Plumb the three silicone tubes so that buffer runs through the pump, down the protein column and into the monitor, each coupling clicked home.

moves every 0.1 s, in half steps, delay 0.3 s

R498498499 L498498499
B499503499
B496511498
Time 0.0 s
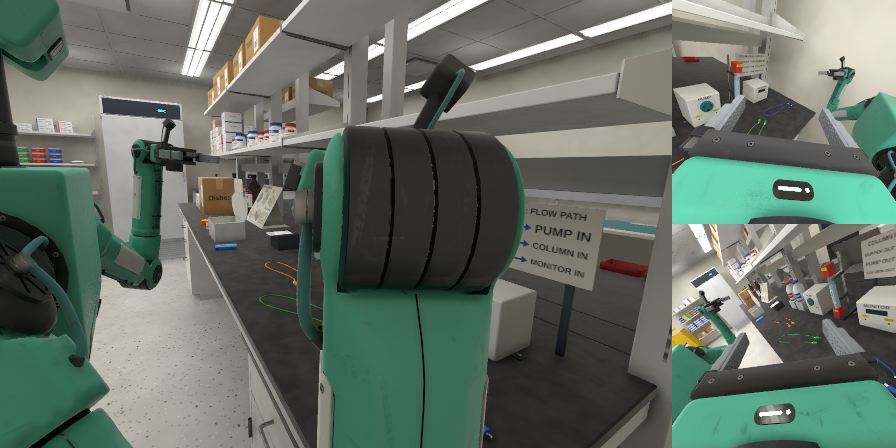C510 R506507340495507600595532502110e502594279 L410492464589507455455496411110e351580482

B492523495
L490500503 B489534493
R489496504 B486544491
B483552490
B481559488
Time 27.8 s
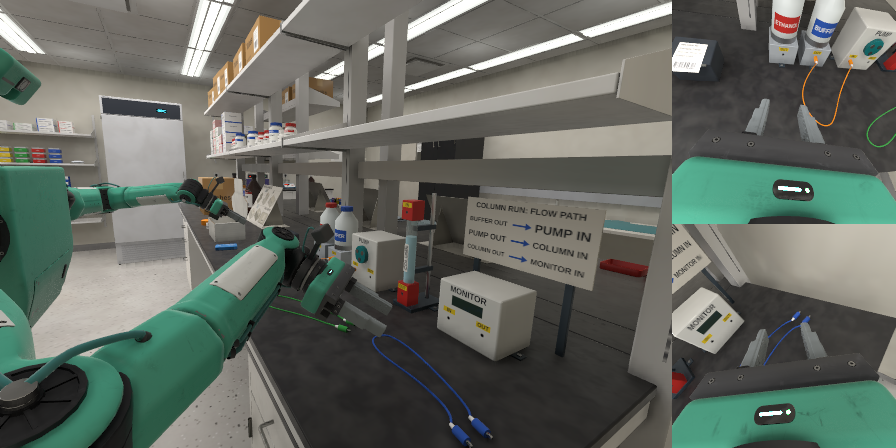C510 R524560368585545474464515408049e456542289 L415549546580553529534500406043e280530545

R542536493501536510500e531474568
R543536491501536510500e529474574
R542536493501538510500e526476580
R541536495501538510500e523480585
R541538495501536510500e519482587
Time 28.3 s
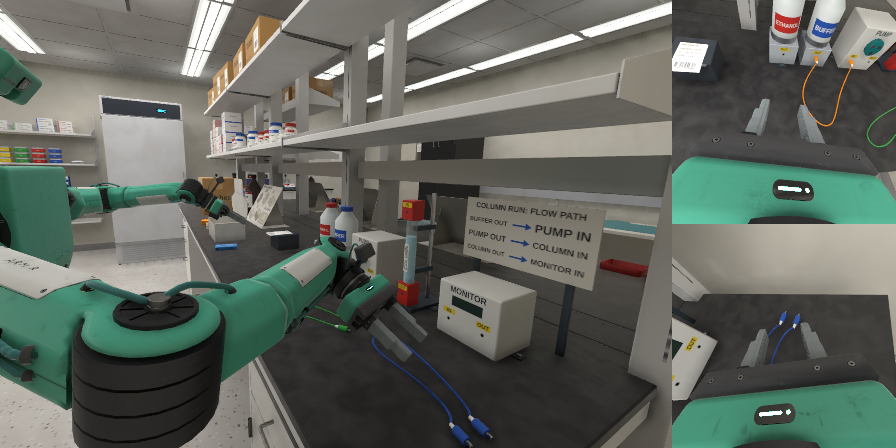C510 R536570367567551447434510426049e464537306 L415549546580553529534500406043e280530544

R541536495501536510500e516488597
R538532495499534509500e511496603
R530526497500528507500e504504592
R520520498501520506500
R510510499
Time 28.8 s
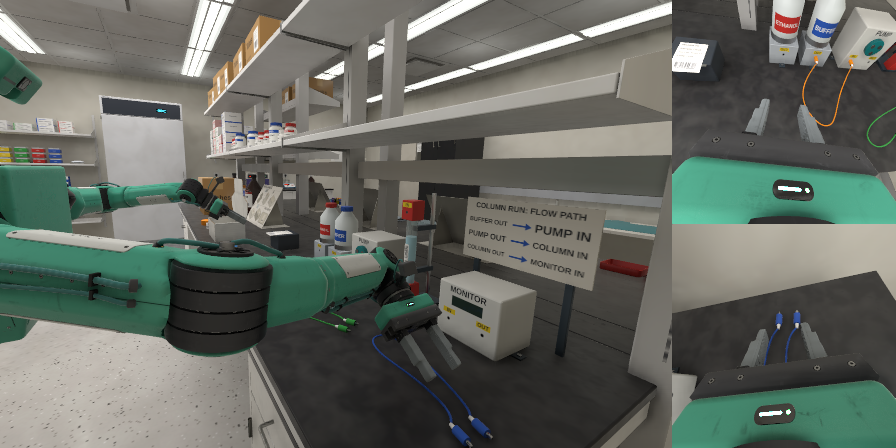C510 R548580365540556428412503453049e470532328 L415549546580553529534500406043e280530544

R502504497500502500500
hold
hold
R498500499
hold
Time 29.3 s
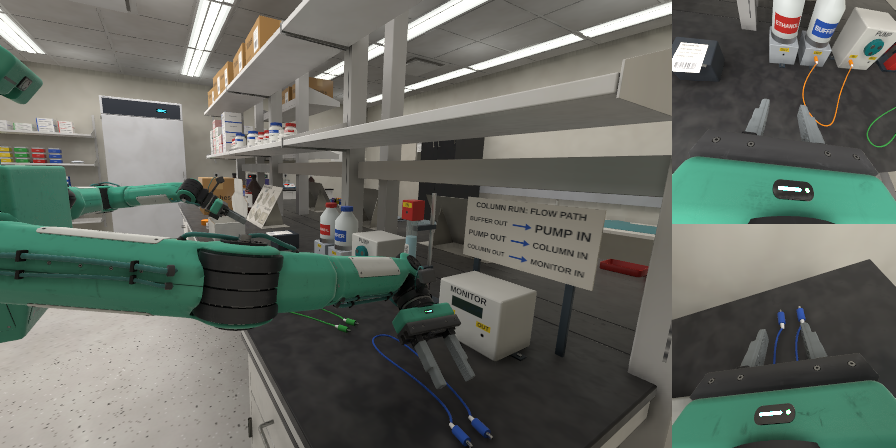C510 R552584365529557423406500465049e471533342 L415549546580553529534500406043e280530544

hold
R497498498
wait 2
R504504486502500501495
R511514471502500501484
R518524455
R525530448
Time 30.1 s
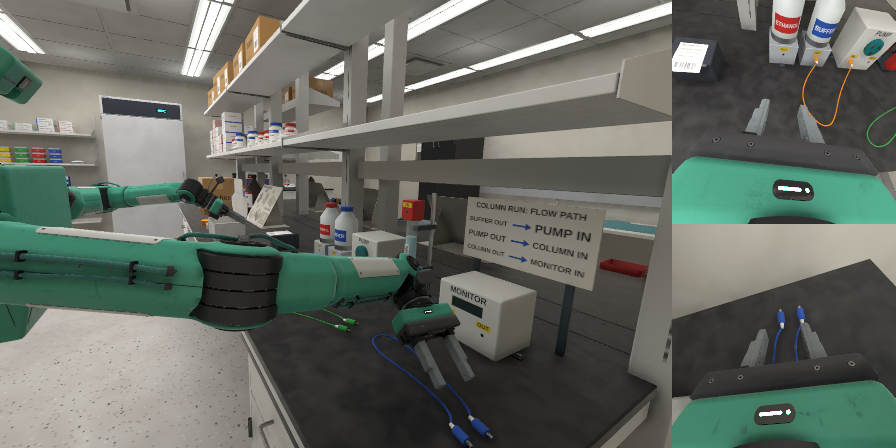C510 R552584365529557423407500464049e471533342 L415549546580553529534500406043e280530544

R520532456
R511532471
R504526486
R501516494501500498497
R499508497
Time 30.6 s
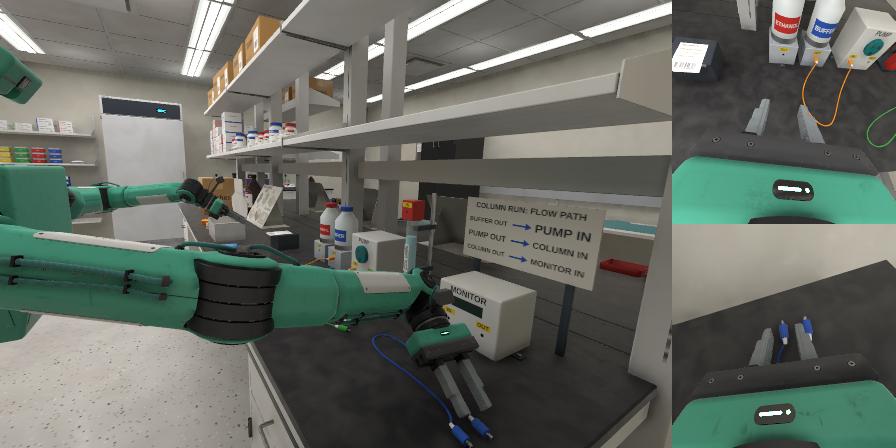C510 R557591355529558424406499465033e470536339 L415549546580553529534500406043e280530544

R498506496500500500500
hold
R498506496500500500470
hold
hold
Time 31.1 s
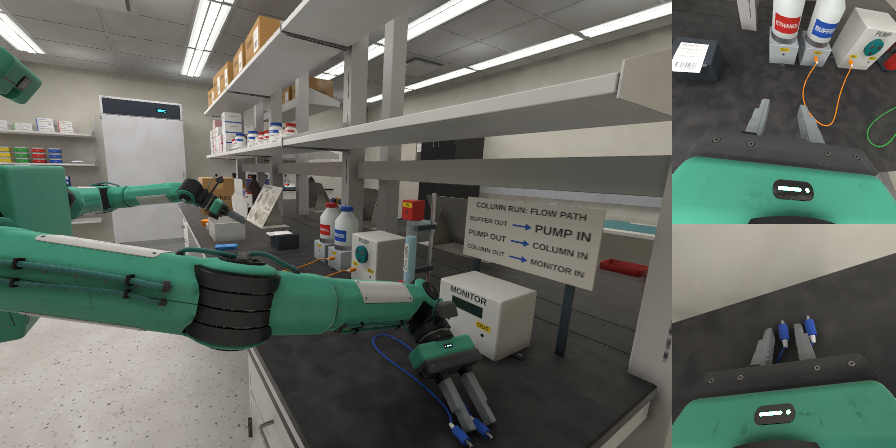C510 R558594354529557423406500465030e470538340 L415549547580553529534500406043e280530544

hold
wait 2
R496492507502496501500
R492474521502494501500
R484452542500490500500
R477440556500484500500
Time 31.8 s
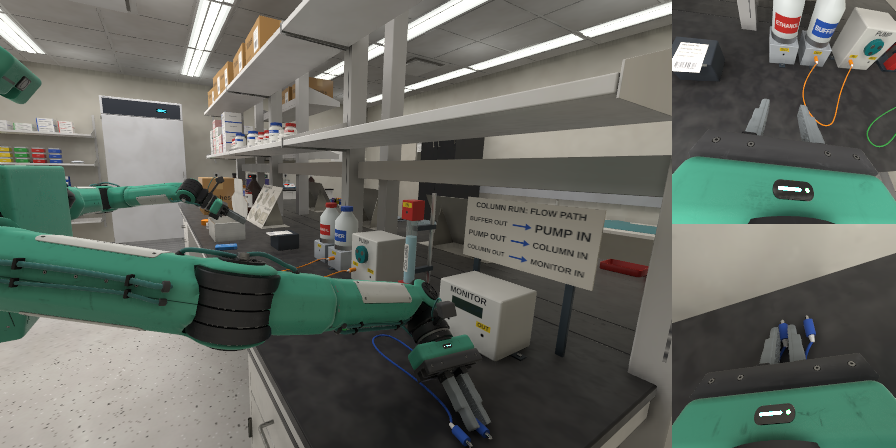C510 R558594354529557423406500465013e470538340 L415549547580553529534500406043e280530544

R475452560500474500500
R480472556500466500500
R480488556500464500500
R480490556500462500500
R478492559500462500500
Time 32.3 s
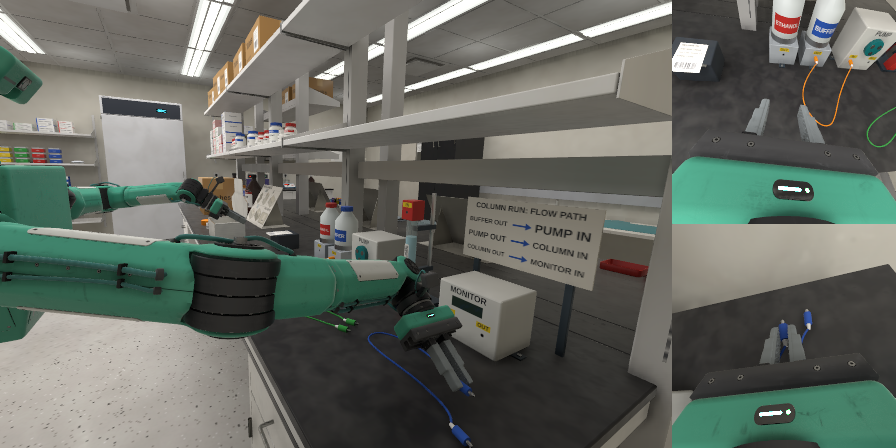C510 R554584365539557428412500452013e471532336 L415549547580553529534500406043e280530544

R478492559502462501500
R477492561502462501500
R477492561501462498500
R477494561501462498500
R478496562500462500500
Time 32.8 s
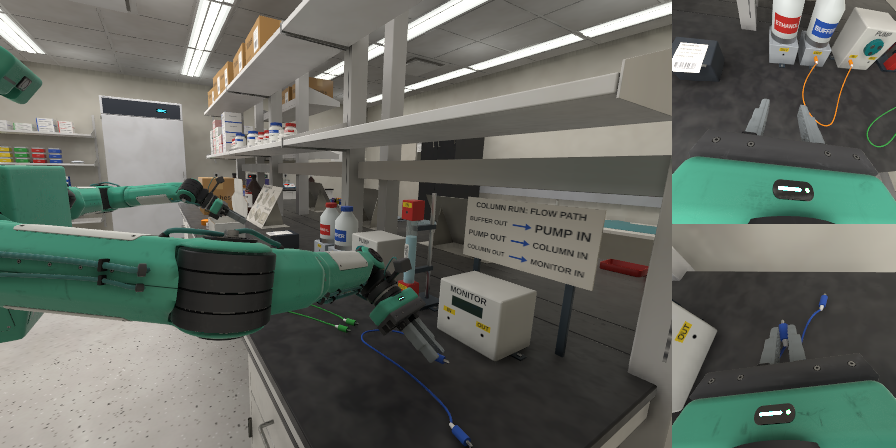C510 R549581381561557445434500425012e470529330 L415549546580553529534500406043e280530544

R480496563500462500500
R479496565500462500500e501492503
R480498567501462498500e501488506
R479498572503460499500e502496508 Le504512500
R477498575502460501500
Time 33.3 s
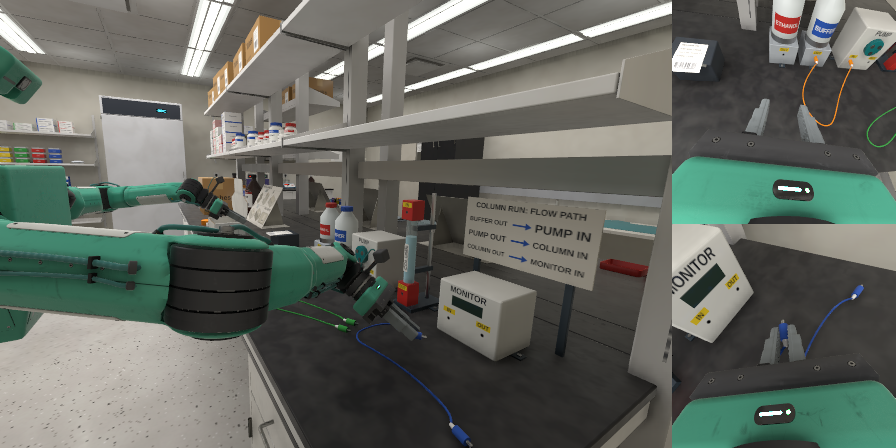C510 R543580396575557467460500408012e470528328 L415549546580553529534500406043e280530544

R477500575500462500500
R480504575500462500500
R482504576500462500500
R479504576503460499500e502500523
R479504576503460499500 Le501496503
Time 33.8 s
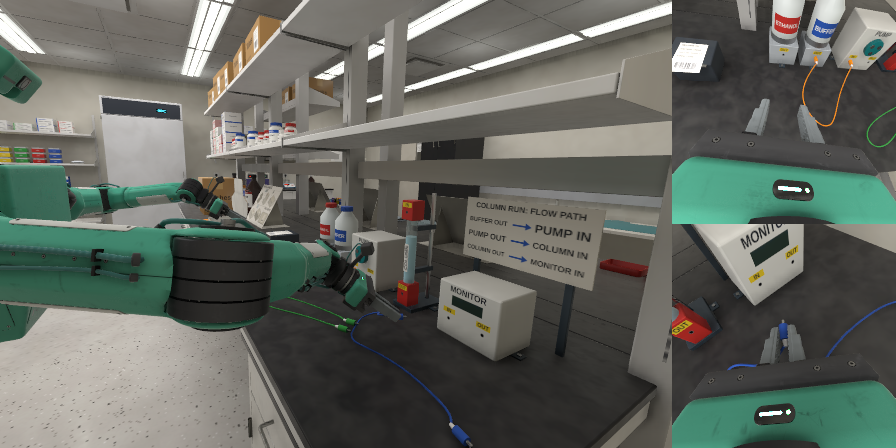C510 R537580418582557498498500400012e470526330 L415549546580553529534500406043e280531544

R481502573500462500500
R484502572500464500500
R495506565503470499500
R512508552503478499500
R525508536
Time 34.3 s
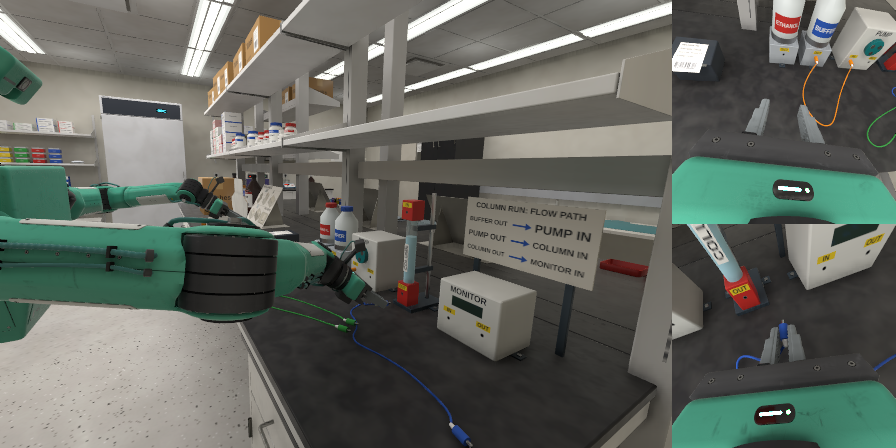C510 R533582438578557527532500405012e471527335 L415549547580553529534500406043e280530544

R530506521e500502535
R518504509500500500500
hold
hold
hold
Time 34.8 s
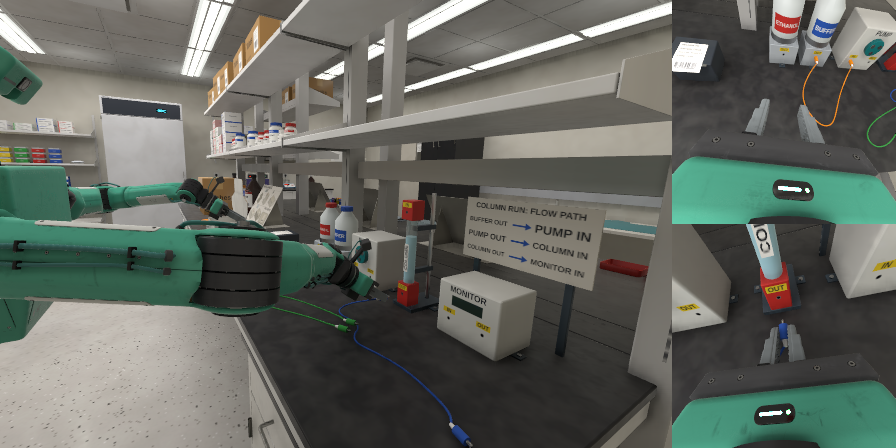C510 R535584451572557539548500412012e471528342 L415549547580553529534500406043e280530544

hold
R499498497
R500498496
R500496496
hold
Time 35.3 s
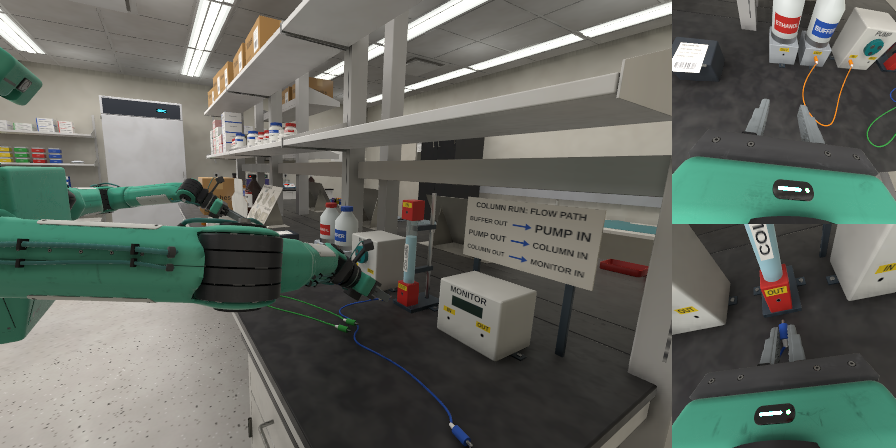C510 R537585452572557539547500412012e471528343 L415549546580553529534500406043e280530544

hold
hold
R511498505
R524500515500498500500
R531500519
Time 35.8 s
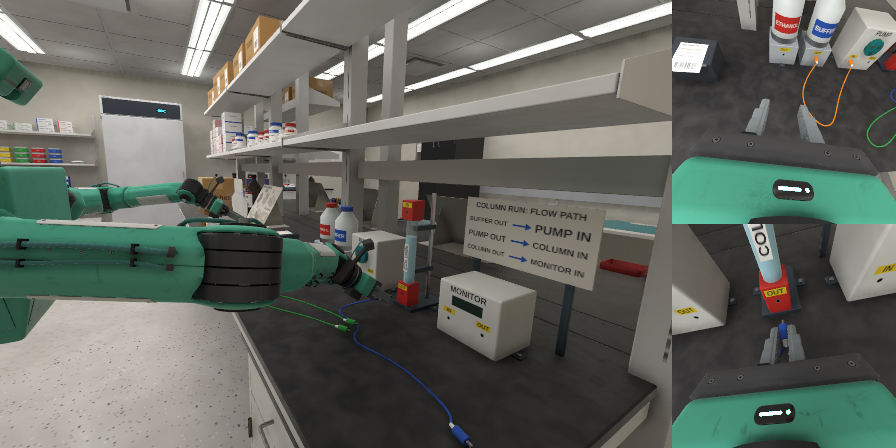C510 R537584452572557539547500412012e471528343 L415549547580553529534500406043e280530544

R531500519501498498500
R526498516501498498500
R520496510
R516496508
R517498506
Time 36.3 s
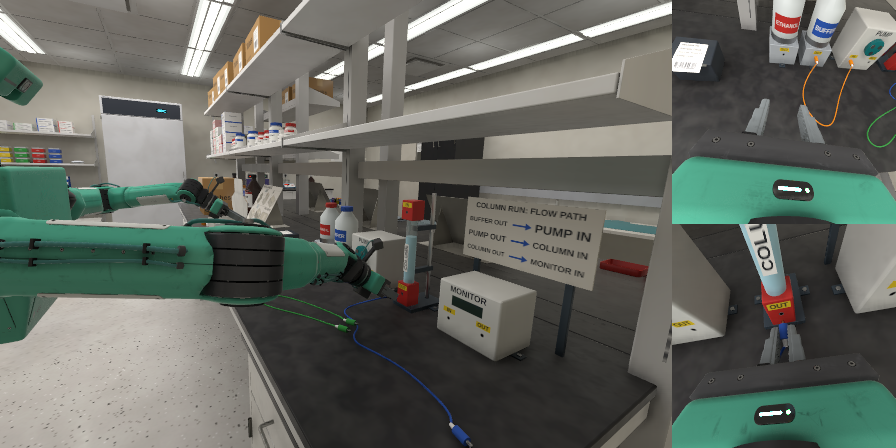C510 R544585456572557540549500413012e470529349 L415549547580553529534500406043e280531544

R521500508
R524500508
R522500506
hold
hold
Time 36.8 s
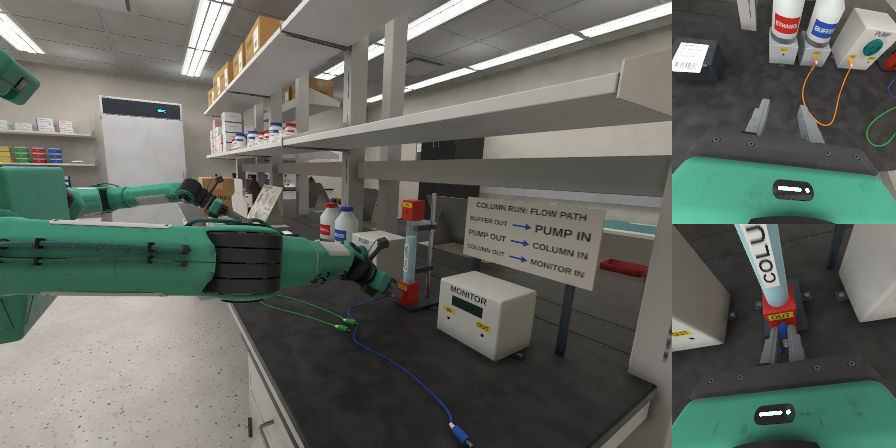C510 R547585458571557540549500413012e470530353 L415549546580553529534500406043e280531544

R506500499
R500498496e499496497
R499498494
R497496493
hold
hold
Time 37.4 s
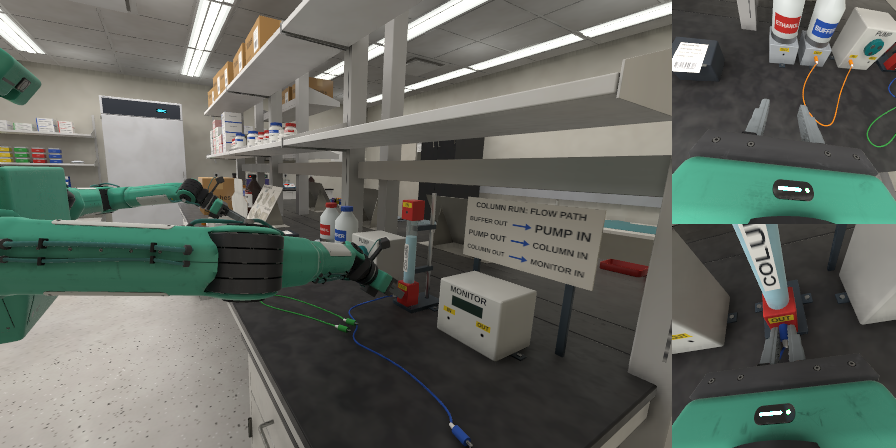C510 R548585459572557540549500413012e470530354 L415549547580553529534500406043e280530545

hold
R498496496500500500518
hold
hold
hold
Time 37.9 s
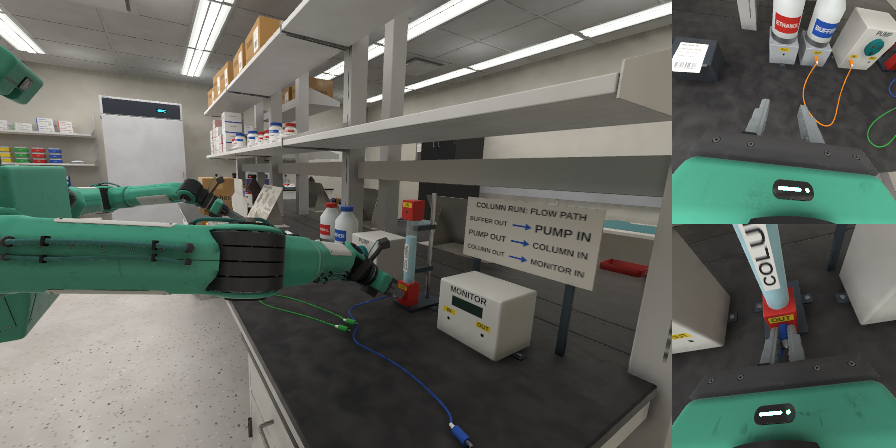C510 R548585459572557541549500413015e470529354 L415549547580553529534500406043e280530544

R490494494
R478484486
R464472471500502500500
R454464453500504500500
R459468441500512500504e505476449
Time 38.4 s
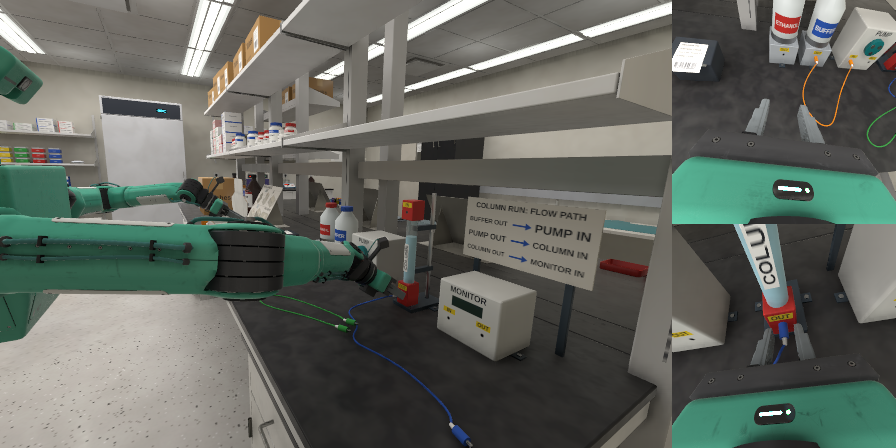C510 R547584458572557540549500413030e470529353 L415549547580553529534500406043e280530544

R480478438500526500500
R496490439499536502503
R505496435499538502500
R508496430500540500503
R509494425500540500500
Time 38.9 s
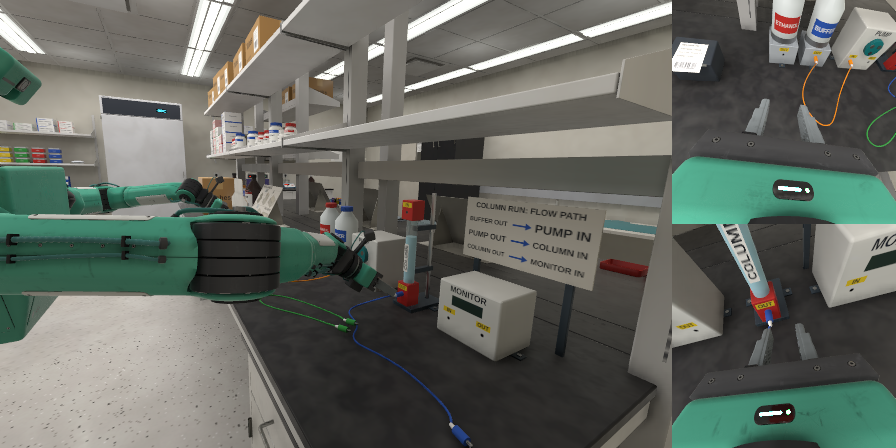C510 R538577445577556531537500407037e471524341 L415549546580553529534500406043e280530544

R507494424500538500503
R507496427500538500500e501498494
R506498429499538502503e501498498
R506498429499540502500e500498500
R505500428500540500503e500502500
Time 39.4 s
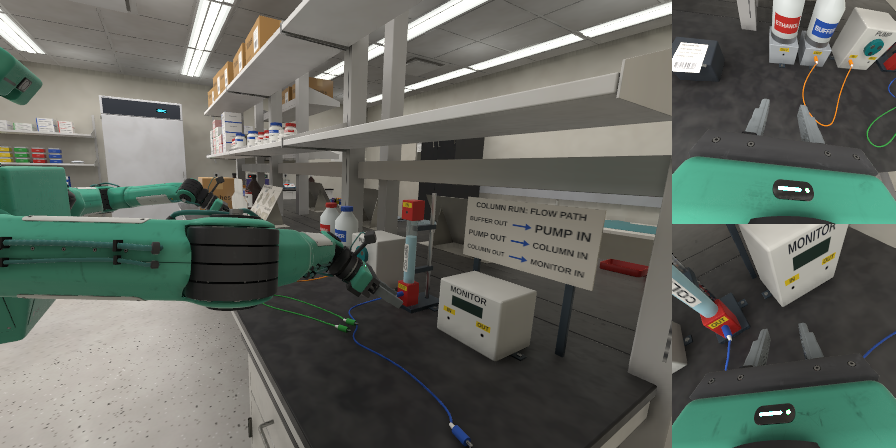C510 R540576427582557503503500400043e471524337 L415549546580553529534500406043e280530544

R505500428500538500500e502504501
R503502427500538500500e502504501
R503502427500538500500e500508500
R502504428499538502500e501510503
R502508428499538502500
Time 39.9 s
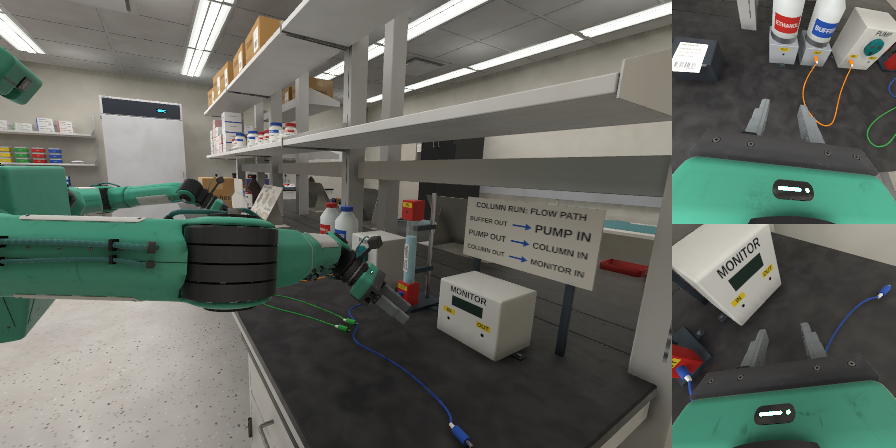C510 R542576408578557474468500405049e471524335 L415549546580553529534500406043e280530544

R501510430500538500500
R501510430500540500500
R501510430500540500500
R500510432502538501500
R500512432500538500500
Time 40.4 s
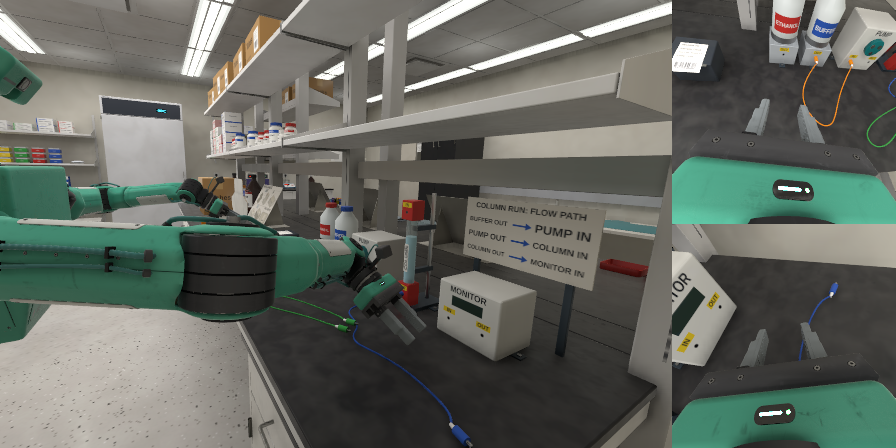C510 R543578390564557449438500422049e471526334 L415549546580553529534500406043e280530544

R500512432500538500500
R499512433500538500500
R498510435500536500500
R499510445500530500500
R499506460500522500500
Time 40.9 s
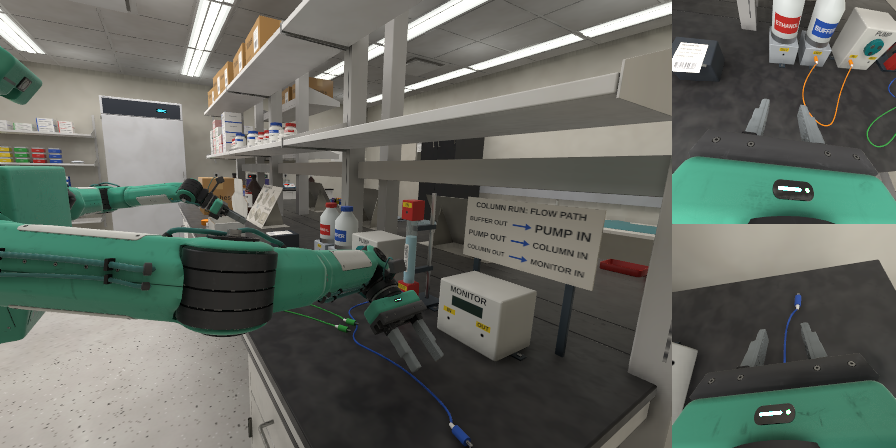C510 R543582372542558430414500448049e471530333 L415549546580553529534500406043e280530544

R498502477500512500500
R496500491500506500500
R498498496
hold
hold
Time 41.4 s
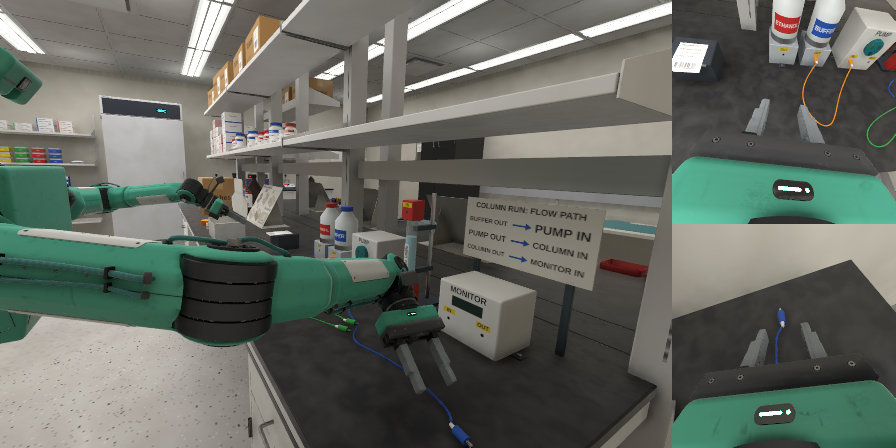C510 R543584362527558423406500467049e470532332 L415549546580553529534500406043e280530544

R505506484500498500495
R513514471500496500484
R521524454500494500500
R523530448500494500500
R519532453500494500500
